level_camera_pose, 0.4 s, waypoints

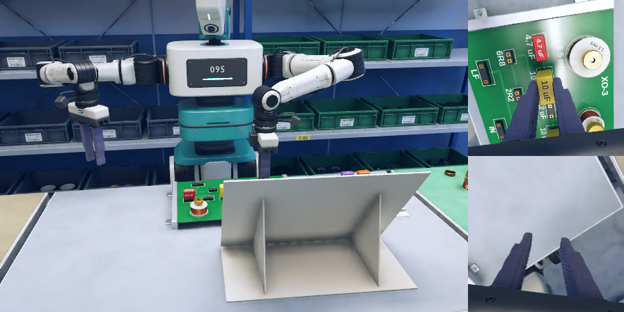R -418 465 1062, 0 100 0, -81 0 58, 40. L 88 532 1035, 0 100 0, 14 0 -99, 21. Base. Camera 1423, 0 40 92, 100 0 0
R396616516500600500419500558040 L522633509500600500514500401021 B500500500

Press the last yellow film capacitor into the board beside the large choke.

L522636509500600500514500401000
